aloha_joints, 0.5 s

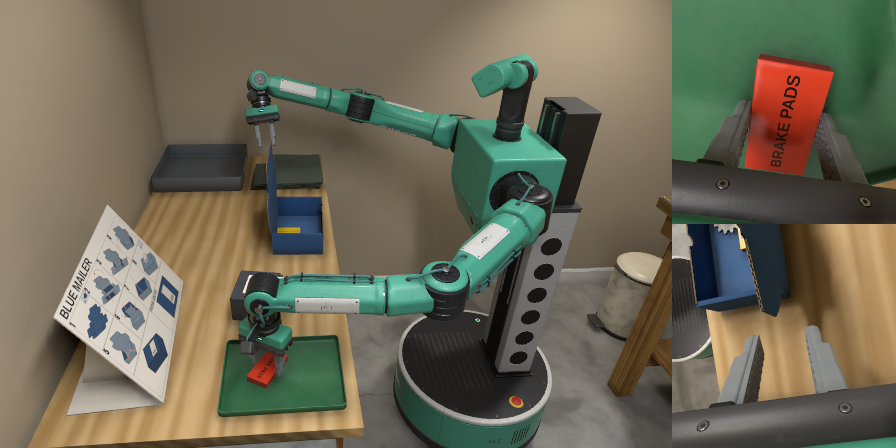R joints 97 29 -76 37 112 -107 -71, 762 -300 236, -12 50 -85, 99 -2 -15, 35. L joints 84 46 -84 52 85 -88 66, 737 504 20, 0 0 -100, 87 -49 0, 52. Torso joints 510. Base. Camera 662 1304 880, -8 -85 -52, -100 8 2
[1.462, 0.800, -1.458, 0.909, 1.490, -1.543, 1.160, 0.47, 1.702, 0.511, -1.332, 0.641, 1.962, -1.861, -1.235, 0.32, 0.510, 0.000, 0.000, 0.000]

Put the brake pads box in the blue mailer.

[1.500, 0.807, -1.440, 0.919, 1.489, -1.593, 1.162, 0.44, 1.702, 0.512, -1.332, 0.644, 1.962, -1.860, -1.233, 0.32, 0.510, 0.000, 0.000, 0.000]
